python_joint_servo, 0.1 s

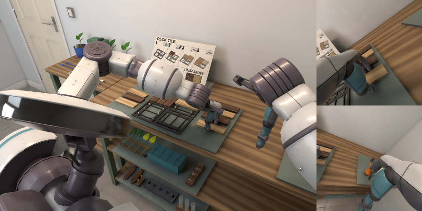R joints 135 61 -65 125 -105 105 -109, 644 -265 277, 0 0 -100, 97 -26 0, 119, tips 21 -14 152, 30 130 154, 6 130 155. L joints 145 32 -113 107 63 -70 91, 803 49 37, 0 1 -100, -99 -15 0, 50, tips 21 -23 153, 30 -93 154, 6 -93 154. Torso joints 269. Base. Camera 56 -382 753, 56 59 -57, 70 -72 -6
right.servo_j([2.359, 1.072, -1.137, 2.177, -1.836, 1.836, -1.901])
right.gripper.move(0.119)
right.move_thumb(0.021, -0.014, 0.152)
right.move_index(0.030, 0.130, 0.154)
right.move_middle(0.006, 0.130, 0.155)
left.servo_j([2.534, 0.562, -1.973, 1.868, 1.094, -1.230, 1.593])
left.gripper.move(0.050)
left.move_thumb(0.021, -0.023, 0.153)
left.move_index(0.030, -0.093, 0.154)
left.move_middle(0.006, -0.093, 0.154)
torso.move(0.269)
base.move(0.000, 0.000, 0.000)

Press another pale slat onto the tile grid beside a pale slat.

left.servo_j([2.530, 0.559, -1.979, 1.870, 1.077, -1.228, 1.604])
left.move_middle(0.005, -0.093, 0.154)
